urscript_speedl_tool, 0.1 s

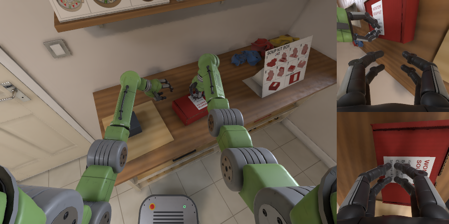R 167 664 587, -7 99 11, 51 13 -85, 4, tips 18 -10 147, 18 10 147, -18 10 146, -18 -10 146. L -13 598 552, 58 70 41, -64 70 -31, 39, tips 19 28 147, 18 -28 147, -18 -27 147, -18 28 147. Base. Head 0 55. Camera 757, 0 82 57, 100 0 0

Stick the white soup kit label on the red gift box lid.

speedl(in_tool([-0.002, 0.008, 0.037, 0.00, 0.00, 0.00]), a=5) # right
rq_move(246) # right
set_thumb([0.000, 0.000, 0.000]) # right
set_index([0.000, 0.000, 0.000]) # right
set_middle([0.000, 0.000, 0.000]) # right
set_ring([0.000, 0.000, 0.000]) # right
speedl(in_tool([0.003, 0.000, -0.006, 0.00, 0.00, 0.00]), a=5) # left
rq_move(176) # left
set_thumb([0.000, 0.000, 0.000]) # left
set_index([0.000, 0.000, 0.000]) # left
set_middle([0.000, 0.000, 0.000]) # left
set_ring([0.000, 0.000, 0.000]) # left
set_base([0.000, 0.000, 0.00])
set_head([0.00, 0.00])
